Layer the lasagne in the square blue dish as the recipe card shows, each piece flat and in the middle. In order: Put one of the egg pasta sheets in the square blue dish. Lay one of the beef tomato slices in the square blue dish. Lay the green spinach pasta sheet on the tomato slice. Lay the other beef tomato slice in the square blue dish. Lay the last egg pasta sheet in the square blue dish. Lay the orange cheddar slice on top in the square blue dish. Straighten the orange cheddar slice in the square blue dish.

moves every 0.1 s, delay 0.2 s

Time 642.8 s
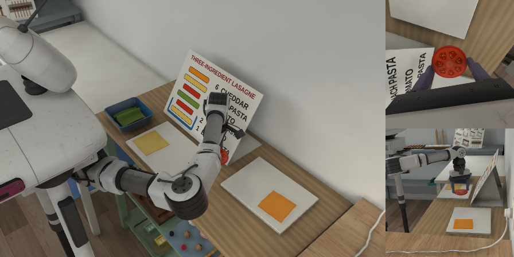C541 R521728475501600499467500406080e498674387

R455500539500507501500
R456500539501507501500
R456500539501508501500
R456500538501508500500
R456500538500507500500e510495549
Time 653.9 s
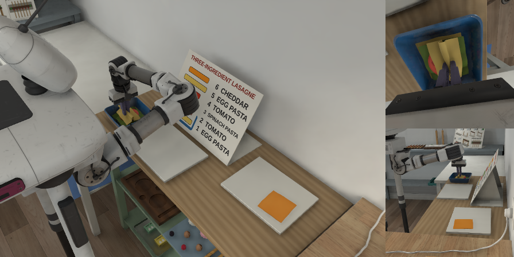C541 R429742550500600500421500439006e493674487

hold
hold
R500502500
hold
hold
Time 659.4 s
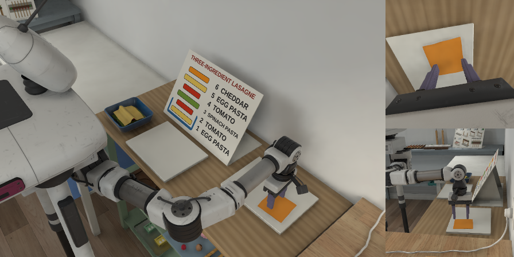C541 R568741435500600499431500428054e496688380

R500512500500500500485
R500508500
R500505500500500500470
R501506500
R501506501501500500490
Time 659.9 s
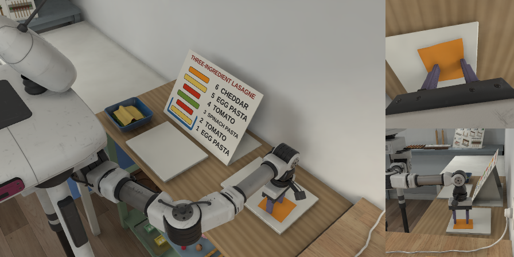C541 R568746434500600499431500428043e496691380

R501506500501500500490
R501505501500500500490
R501506501500500500490
R501506501500500500490
R500506500500500500492
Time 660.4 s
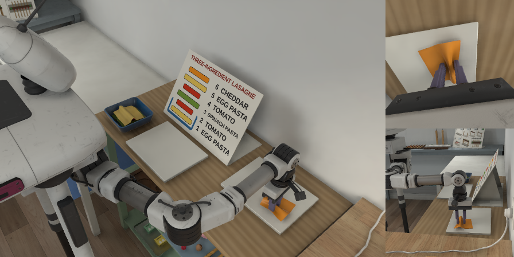C541 R568746434500600499431500427017e496691380

R500506500500500500493
hold
hold
R501500500
R501491501
R500476501
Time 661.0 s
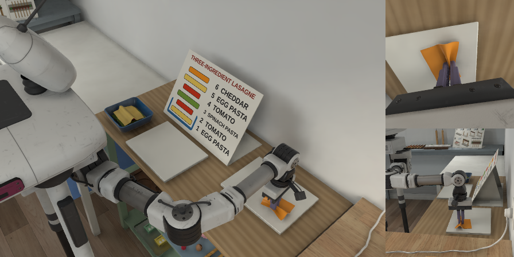C541 R568746434500600500431500427005e496691380

R498462501
R493455506
R485455514501501500500
R473469525
R464485533500501501500
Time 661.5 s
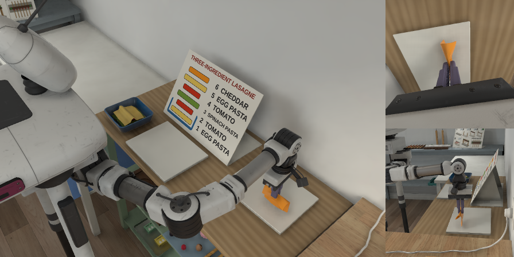C541 R566730436500600500431500428005e496684381

R459496538500501501500
R457500539500502501500
R457501539e503501504
R457501540500501500500
R458501540500501500500
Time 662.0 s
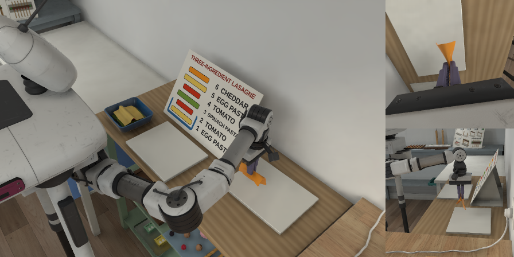C541 R546723454500600500429500430005e495678381

R458500539501502501500
R457500539
R457501539500501501500
R457501539500501500500
R458501539
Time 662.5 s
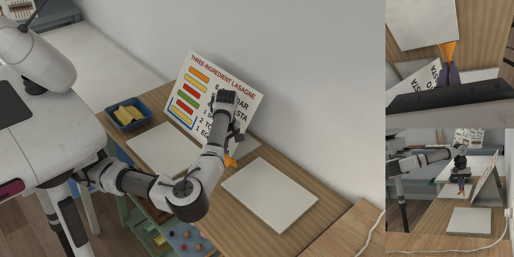C541 R524724474500600500428500431005e499677387

R458500539501501501500
R457500539500502501500
R457500539
R457500539500501500500
R457500539501501501500
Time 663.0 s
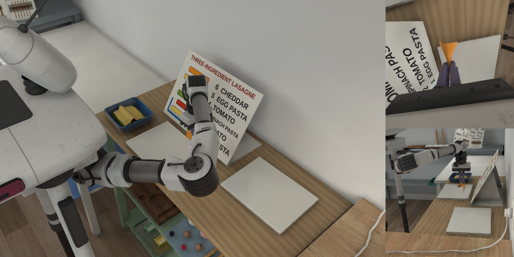C541 R501724495500600499426500433005e505672403

R458500539501501501500
R458500539501501500500
R457500539501502500500
R457500538
R457500538
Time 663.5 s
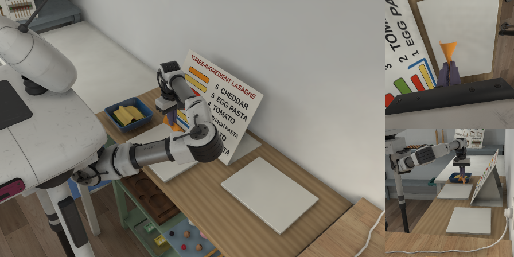C541 R478724515501600500424500435005e509666428

R457500538500501500500e494505556
R457500539500502501500e493514557
R458500539e487509555
R458500538501501500500e481500551
R459500536501501500500
